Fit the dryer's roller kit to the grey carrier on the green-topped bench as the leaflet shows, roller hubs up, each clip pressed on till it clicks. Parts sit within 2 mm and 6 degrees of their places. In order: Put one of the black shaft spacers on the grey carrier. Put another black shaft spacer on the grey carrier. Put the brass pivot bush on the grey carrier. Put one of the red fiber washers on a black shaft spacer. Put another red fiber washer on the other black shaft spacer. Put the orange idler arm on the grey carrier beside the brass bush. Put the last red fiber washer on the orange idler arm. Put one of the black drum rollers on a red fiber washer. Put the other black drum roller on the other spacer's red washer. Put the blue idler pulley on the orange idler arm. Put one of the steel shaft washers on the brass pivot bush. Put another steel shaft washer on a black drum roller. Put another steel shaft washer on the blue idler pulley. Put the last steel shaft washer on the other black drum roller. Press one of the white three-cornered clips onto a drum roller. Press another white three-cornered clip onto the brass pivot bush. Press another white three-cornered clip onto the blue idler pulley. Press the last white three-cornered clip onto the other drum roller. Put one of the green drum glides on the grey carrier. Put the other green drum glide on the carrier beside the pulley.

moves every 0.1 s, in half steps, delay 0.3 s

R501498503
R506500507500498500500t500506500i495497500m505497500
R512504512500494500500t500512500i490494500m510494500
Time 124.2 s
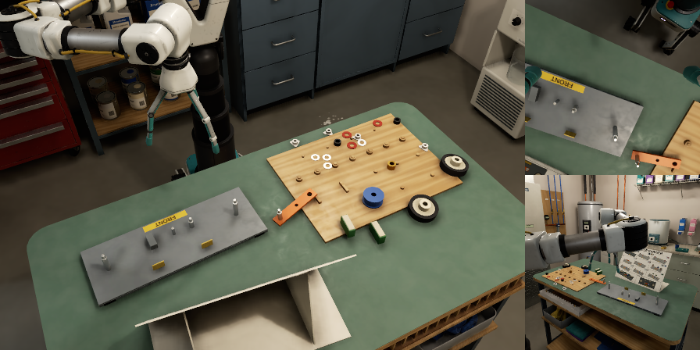C547 R448710478500600500594500533175t500404700i583548700m417548700e362648498

R523510518500488500500t500512500i490494500m510494500
R531514524500482500500t500511500i491495500m509495500
R538520529500478500500t500511500i490495500m510495500
R543522533500474500500t500511500i491495500m509495500
R546524534500474500500t500511500i491495500m509495500
R548524535500472500500t500511500i491494500m509494500
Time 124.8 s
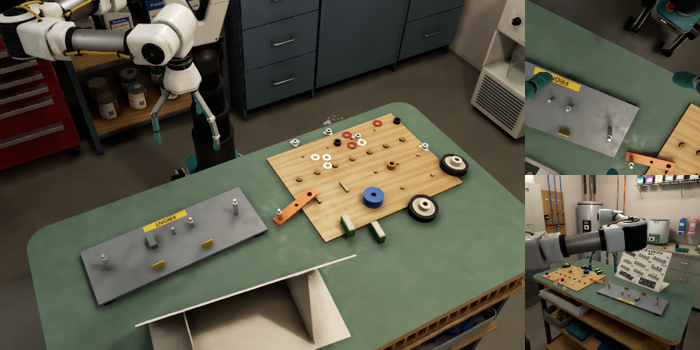C547 R451711480500600500592500539148t500420700i570540700m430540700e365649497

R548524535500472500500t500511500i491494500m509494500
R546524534498472499500t500511500i490494500m510494500
R548524535498472499500t500511500i490495500m510495500
R548524535498472499500t500511500i490495500m510495500
R547524537500472500500t500512500i490494500m510494500
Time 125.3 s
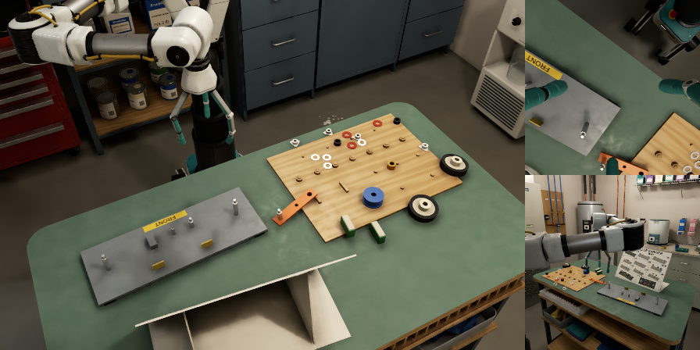C547 R459716486500600500584500554115t500437700i556532700m444532700e372651495

R546526534500474500500t500512500i490494500m510494500
R546526534500474500500t500512500i490494500m510494500
R548526535500472500500t500512500i490494500m510494500
R548524535500472500500t500512500i489494500m511494500
R547526537500472500500t500513500i489494500m511494500
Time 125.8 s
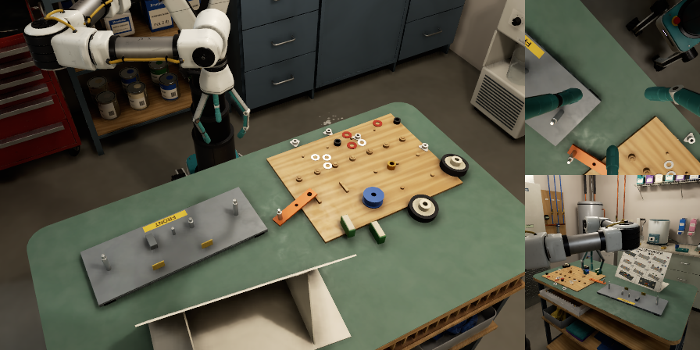C547 R469722493500600500571500570075t500458700i539522700m461522700e382654492

R546526534500472500500t500506500i489494500m511494500
R546528534500474500500t500505500i495497500m505497500
R546528534500472500500t500501500e543512496
R546528534500472500500t500510498i491494497m509494497e540508497
R545530534500472500500t500502499i498499499m502499499e542514498
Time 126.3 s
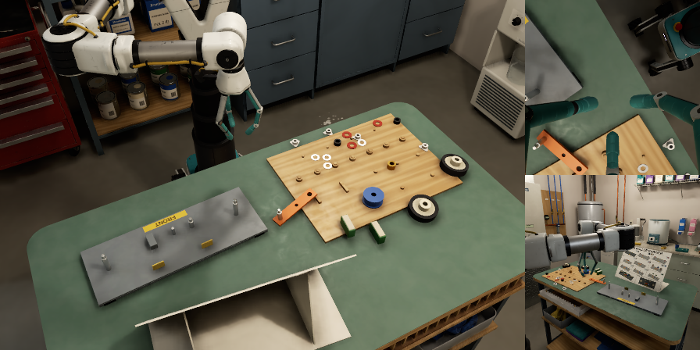C547 R477727499500600500558500581041t500475700i524514700m476514700e390656491

R543532533500472500500t500507498i490495497m510495497e538516498
R543534533501474498500t500496501i503502501m497502501
R543534531499474497500
R542536530498472499500
R540540529498472499500i502501501m498501501
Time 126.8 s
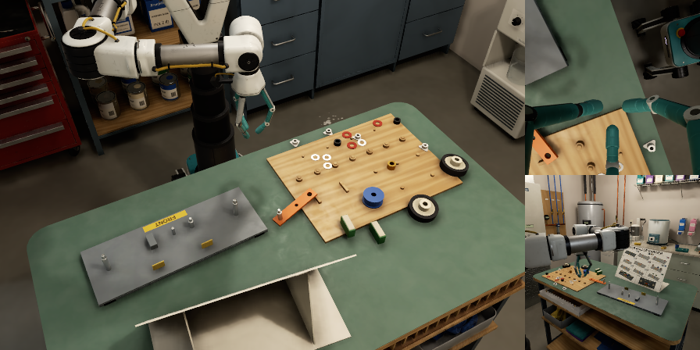C547 R486733505499600500541500591025t500481698i516510698m484510698e399658490

R536542528500472500500
R533546525500472500500
R528546522500474500500
R523546518500476500500
R516540513
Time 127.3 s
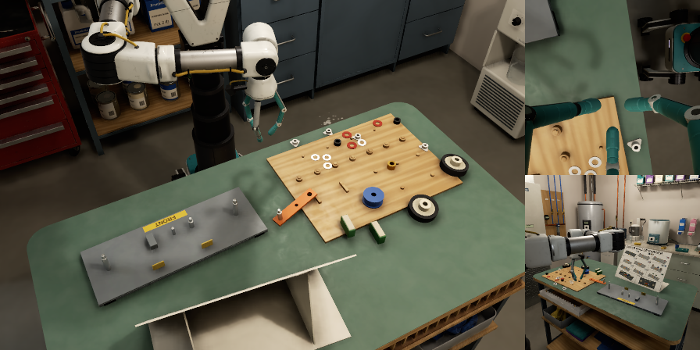C547 R495742510500600500522500598032t500478699i519511699m480511699e410663490

R510534508500490500500
R504522506
R503512503
R501504503
hold
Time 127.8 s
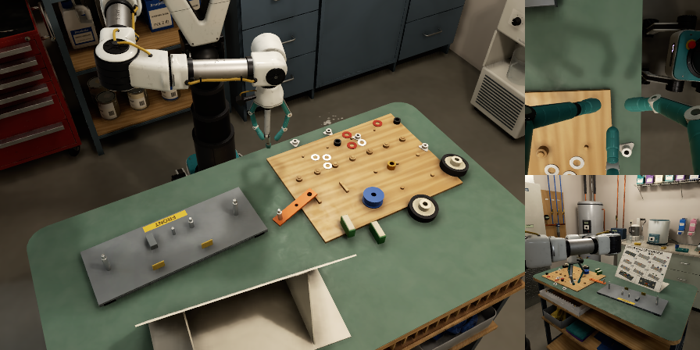C547 R498750513500600500510500600032t500478699i519511700m481511700e413667491

hold
hold
hold
hold
R502496505
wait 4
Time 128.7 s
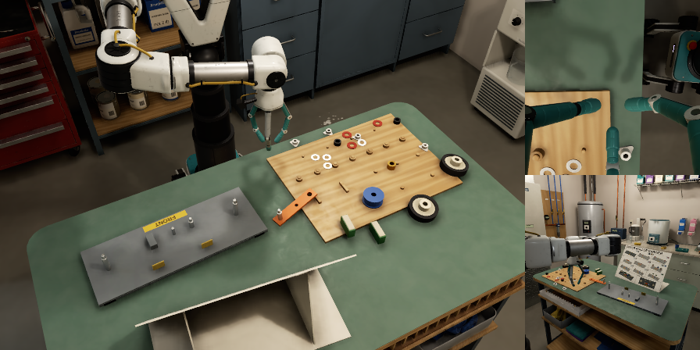C547 R498751513500600500509500600032t500478699i519511700m481511700e414668491

B501504502
B504515506
R506498502 B508531512
B511545517
B514554520
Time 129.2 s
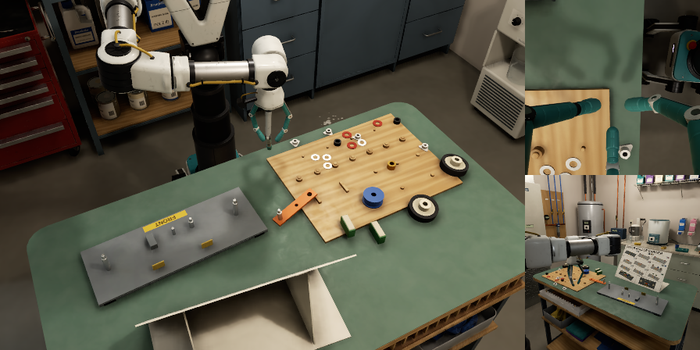C547 R499751514500600500508500600032t500478699i519511700m481511700e414668491

B515557522
B514555521
B512548519
B510536515
B506522510
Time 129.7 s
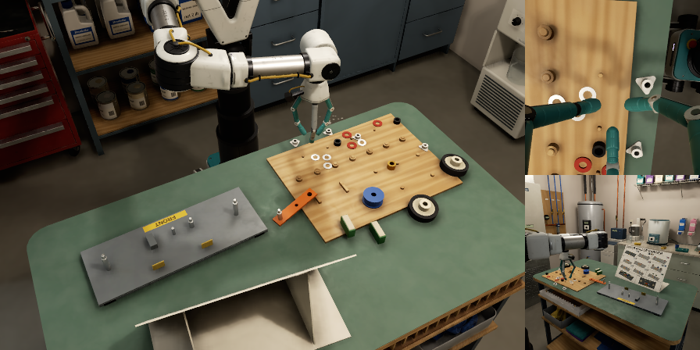C547 R537751522499600500501500600032t500478699i519511700m481511700e455668493

hold
hold
hold
hold
hold
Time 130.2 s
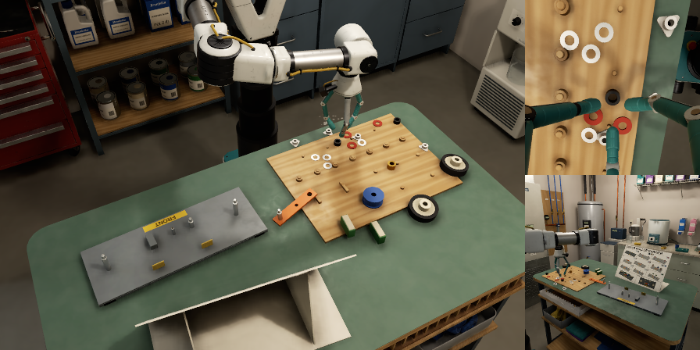C547 R551751526499600500498500600032t500478699i519511700m481511700e467668493

hold
hold
hold
hold
hold
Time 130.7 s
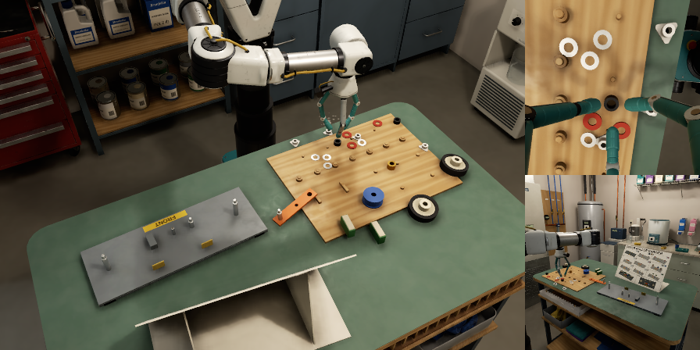C547 R549751525500600500498500600032t500478699i519511700m481511700e467668494

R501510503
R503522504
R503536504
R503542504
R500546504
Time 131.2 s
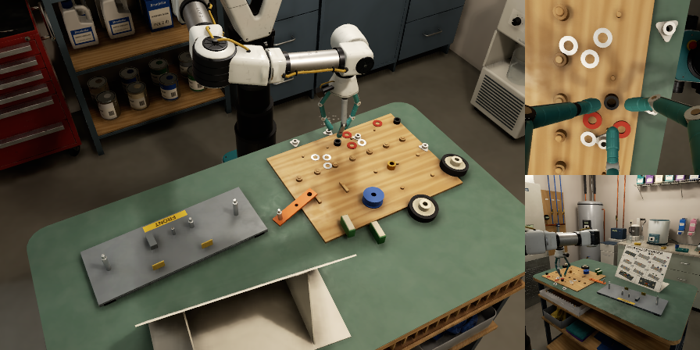C547 R549752525500600500498500600032t500478699i519511700m481511700e468668494

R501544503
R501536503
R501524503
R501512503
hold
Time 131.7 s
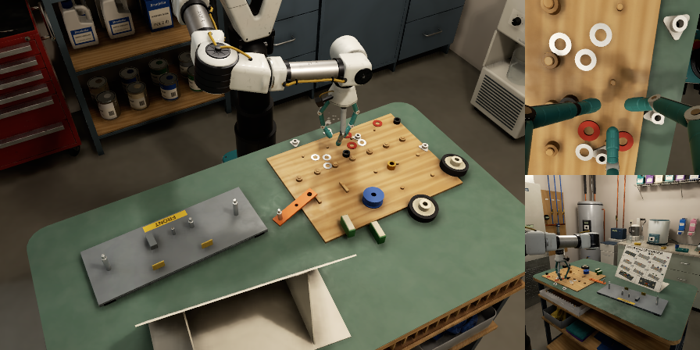C547 R550760525500600500498500600032t500478699i519511700m481511700e468672494

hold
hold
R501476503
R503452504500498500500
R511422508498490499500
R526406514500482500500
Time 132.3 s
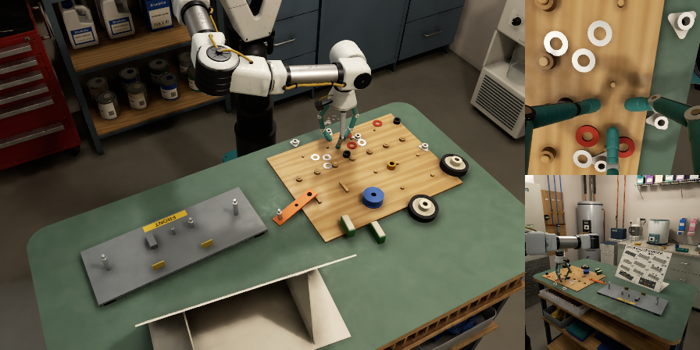C547 R550763525500600500498500600032t500478699i519511700m481511700e468674494

R553404529500474500500
R583414541500468500500
R605436553500464500500
R619456561500464500500
R626478565500464500500
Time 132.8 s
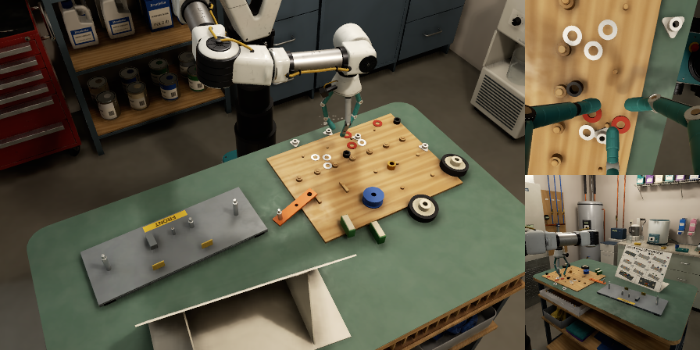C547 R554748527500600500488500599032t500478699i519511700m481511700e474666496

R630490567498466499500
R630502567498466499500
R626514565499466497500
R613528560499466497500
R596540550499470497500
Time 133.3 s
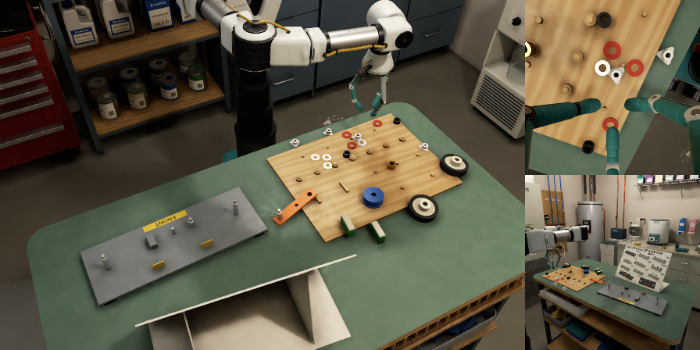C547 R575741537499600500467499594032t500478699i519511700m481511700e493664505

R568548537499478497500
R542548523499486497500
R521536512
hold
hold
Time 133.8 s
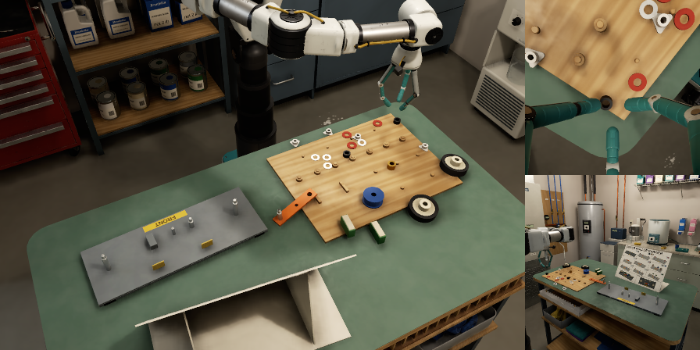C547 R597747548499600500447499585032t500478699i519511700m481511700e513668521

hold
hold
hold
R497510501
R495522502
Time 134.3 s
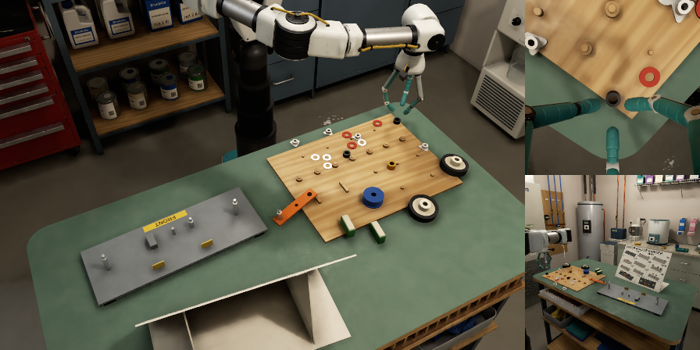C547 R600751549500600500445500583032t500478699i519511700m481511700e515670523

R493534501
R493542501
R496544500
R497544501
R499534502
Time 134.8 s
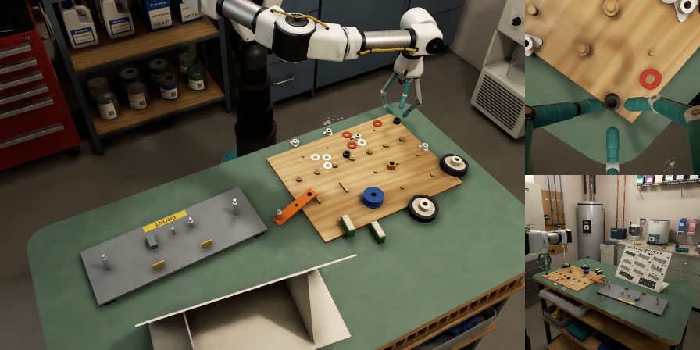C547 R599755549500600500445500583032t500478699i519511700m481511700e514672523

R498524504499498502500
hold
R499504502
R499500502500500500500
hold
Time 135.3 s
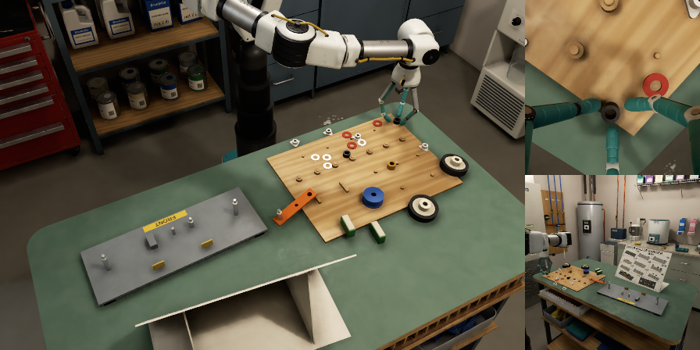C547 R599763549500600500444500583032t500478699i519511700m481511700e514676523

hold
Rt500505500i496497500m504497500
hold
Rt500505500i496497500m504497500
Rt500505500i495498500m505498500
Rt500505500i495498500m505498500
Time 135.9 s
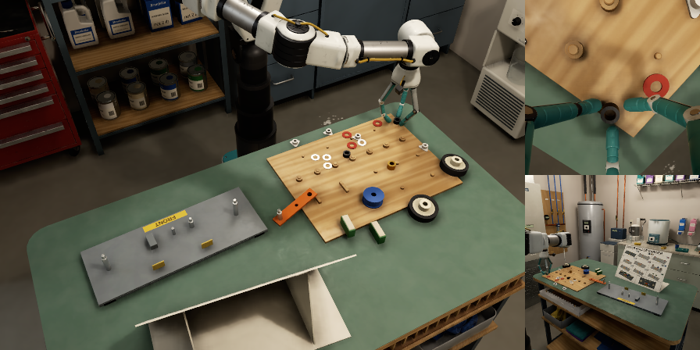C547 R599763549500600500444500583027t500481699i518510700m482510700e514676524

Rt500505500i495498500m505498500
Rt500503499i495497498m504497498
Rt500506497i490494496m510494496
Rt500509496i487492494m513492494
Rm513494495
hold
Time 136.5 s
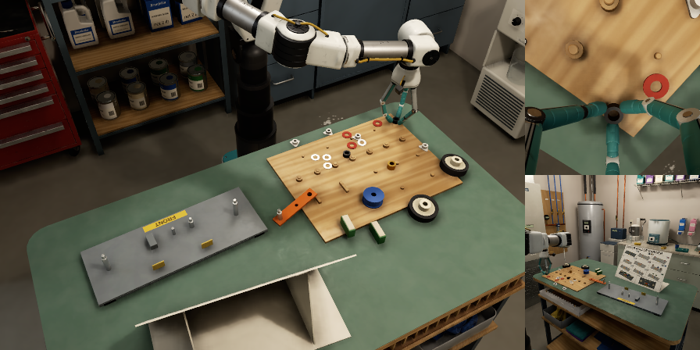C547 R599763549500600500444500583018t500486700i514508700m486508700e514676524

hold
R499476502
R497452501
R491420495
R478402486
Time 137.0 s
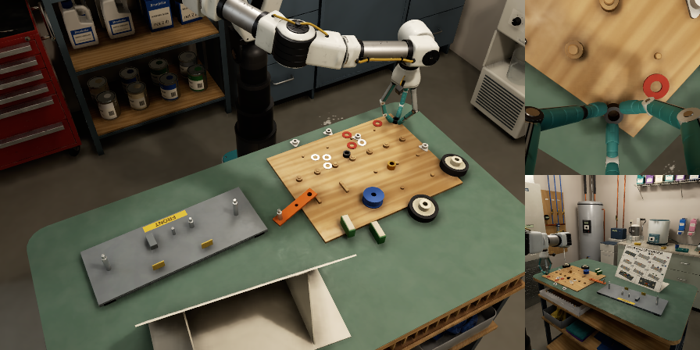C547 R599763549500600500444500583016t500487699i513508699m487507699e514676524

R456398469
R429408450
R409428434
R394450424
R388468418
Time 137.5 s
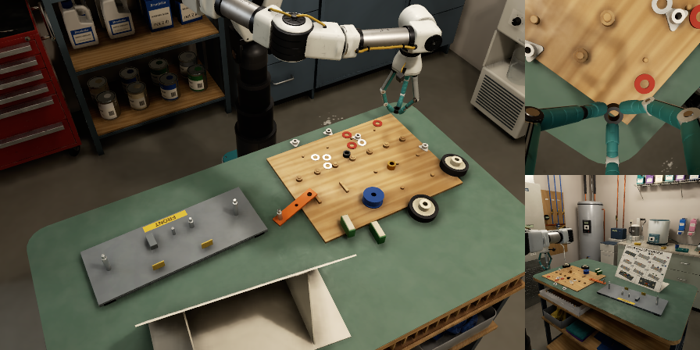C547 R596749547500600500444500583016t500487699i513508699m487507699e512669520

R384482416
R382490415501500503500
R382496415
R382498415
R384500416
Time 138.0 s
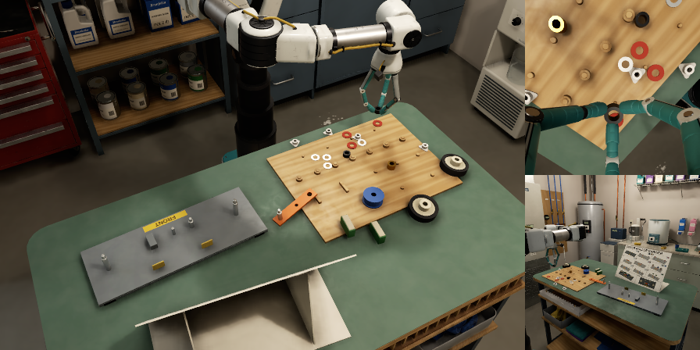C547 R577739532501600500444501583016t500487699i513508699m487507699e492663504

R384500416
R384498416
R384498416
R384498416
R384498416
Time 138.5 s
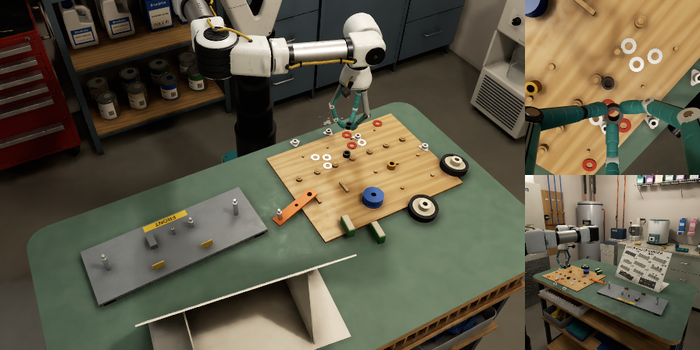C547 R551739513500600500444500583016t500487699i513508699m487507699e462662492

R384498416
R384498416e382496504
R384498416500500504500e383494509
R386498417e392494514
R386496417
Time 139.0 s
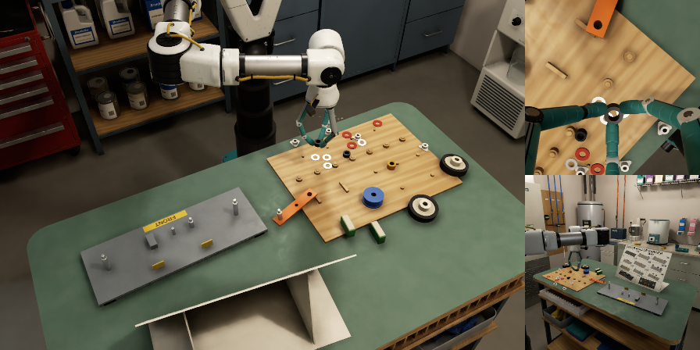C547 R530739498500600500444500583016t500487699i513508699m487507699e442663490

R384498416t500507498m513495496
R384498416
R384498416
R386498417
R392498423
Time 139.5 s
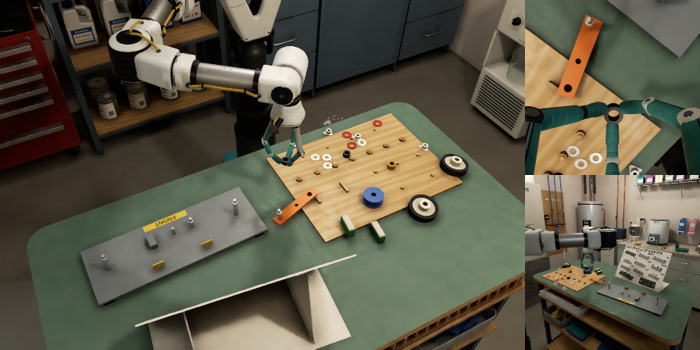C547 R504739479498600500444499583016t500487699i513507699m488507699e416662494

R403498431
R422496443
R439496457
R463496475
R482498488
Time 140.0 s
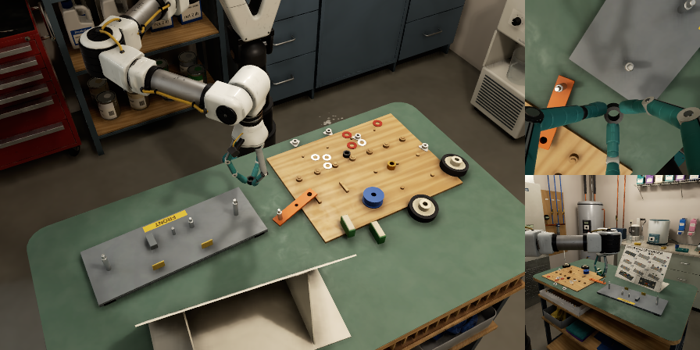C547 R484739464498600501444499583016t500487699i514507699m488508699e404662499

R495498497
hold
hold
hold
hold
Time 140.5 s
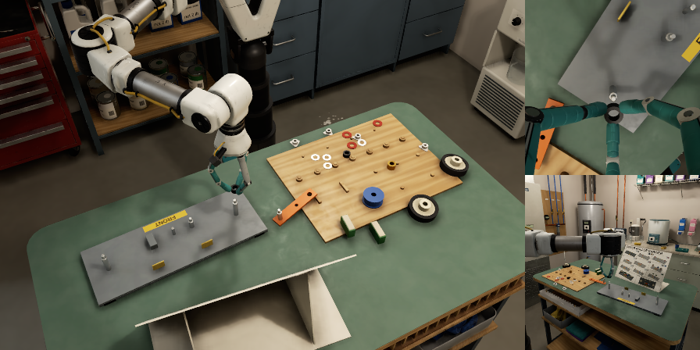C547 R476739458498600500444499583016t500487699i514507699m488508699e400663501

R503496504
hold
R503496504
R503496504
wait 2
R499510502
R496520498
R495532497i486493495m511494496e497506501
R496534495
R496530498
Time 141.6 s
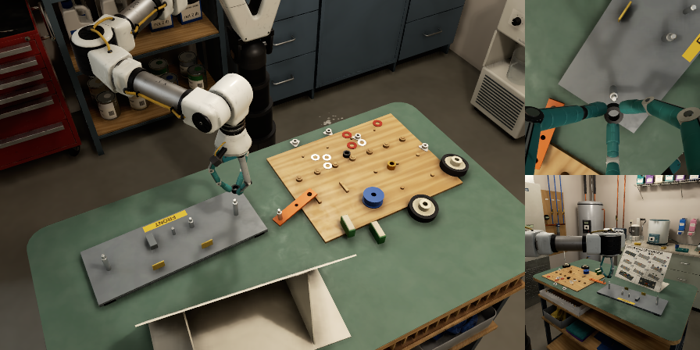C547 R476740458498600500444499583016t500487699i514507699m488508699e400663500

R500524500498500499500
R501520503
R501518503
R501518503
R501520503
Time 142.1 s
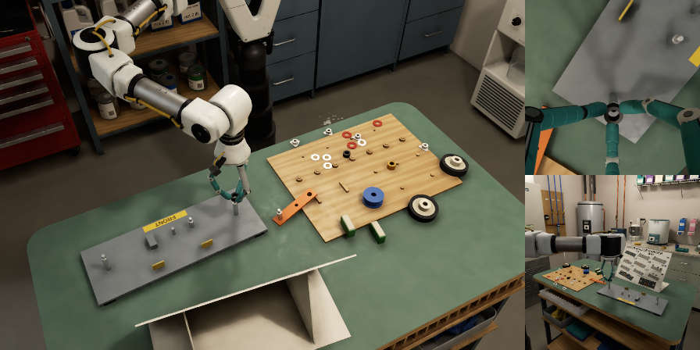C547 R476747457498600500444499583016t500486699i513508699m487507699e400664500

R501524503
R501528503
R501534503
R501536503
R501540503
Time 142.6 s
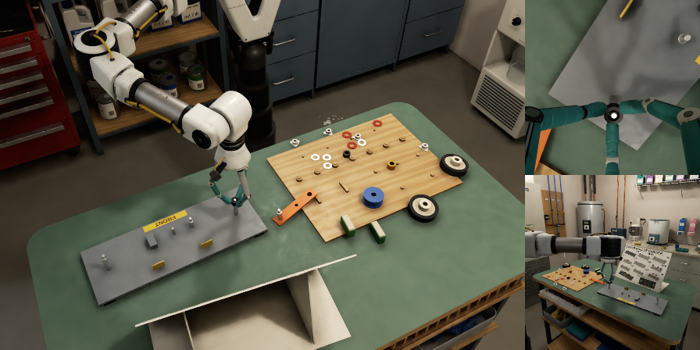C547 R476751457498600500444499583016t500486699i513508699m487507699e400666500

R501540503
R501534503
R501524503
R503514504
R503506504
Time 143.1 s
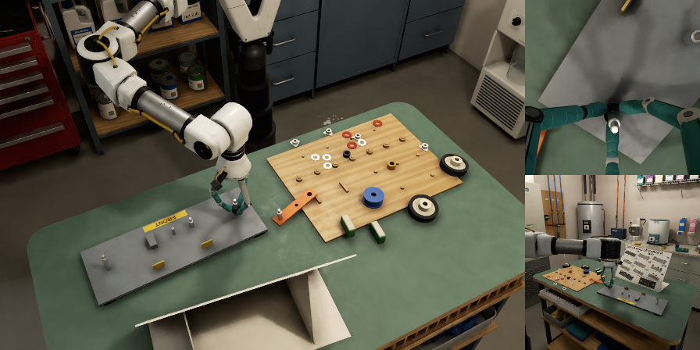C547 R476759457498600500444499583016t500486699i513508699m487507699e401669500

hold
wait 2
R501496503t500505499i490494496m509496497
Rt500502500i496498499m503499499
Rt500499500i501500500m499500500
Ri501501500m499501500
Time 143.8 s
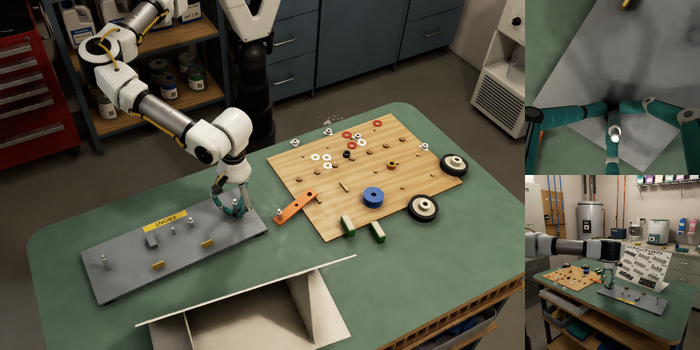C547 R476762457498600500444499583016t500486699i513508699m488507699e401670500

Rt500498500i501501500m498501500
Rt500498500i502501500m498501500
Rt500494500i504503500m495503500
hold
Rt500496500
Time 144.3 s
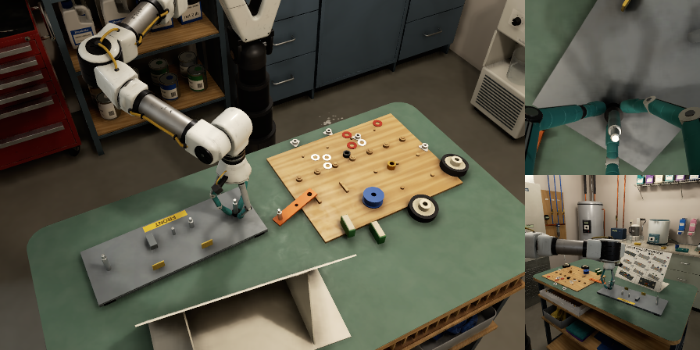C547 R476761457498600500444499583021t500484699i515509700m485508699e401670500

hold
Rt500499500
R501496503
R501492503
R501472503
R503448504
R506416506499502502500
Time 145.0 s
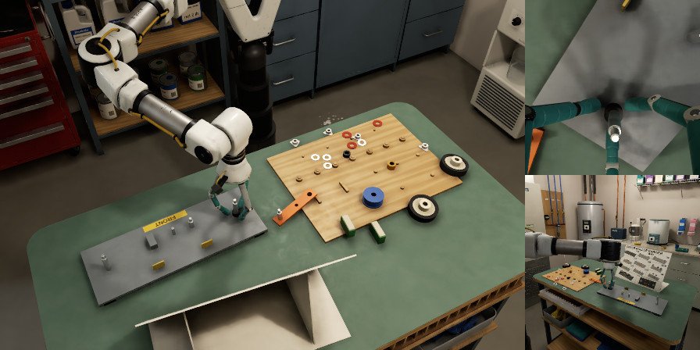C547 R476761457498600500444499583032t500478699i519511700m481511700e401670500

R513398514499506502500
R545404534500514500500
R578424557500522500500e536470483
R608450577500528500500
R621470587500530500500
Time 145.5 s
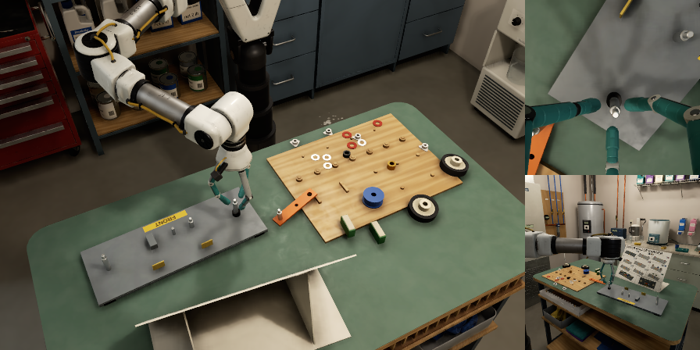C547 R478747458498600499447500585032t500478699i519511700m481511700e400665500

R627484593500532500500
R627492593500532500500
R629496593501532498500
R629496593501532498500e608500477
R629496593501532498500e608498482
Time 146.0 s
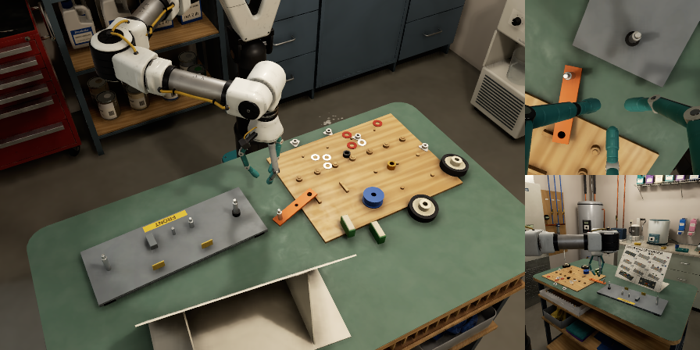C547 R500741474498600499465500594032t500478699i519511700m481511700e416663494

R627496592501532498500
R627498592501530498500
R627502592500530500500
R629508593498530499500
R625516592498532499500
